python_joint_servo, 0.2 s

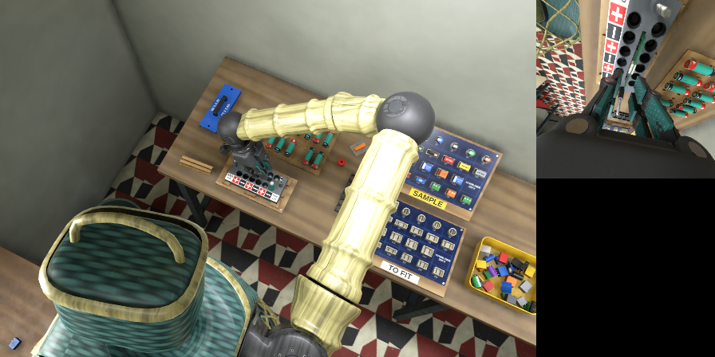R joints 101 10 53 110 93 75 10, 562 22 911, -4 -36 -93, 100 -9 0, 22. Torso joints 785. Base. Camera 64 -168 2269, 33 11 -94, 34 -94 1
arm.servo_j([1.762, 0.178, 0.934, 1.927, 1.629, 1.303, 0.174])
arm.gripper.move(0.022)
torso.move(0.785)
base.move(0.000, 0.000, 0.000)

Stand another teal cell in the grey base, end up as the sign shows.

arm.servo_j([1.750, 0.233, 0.956, 1.918, 1.629, 1.239, 0.248])
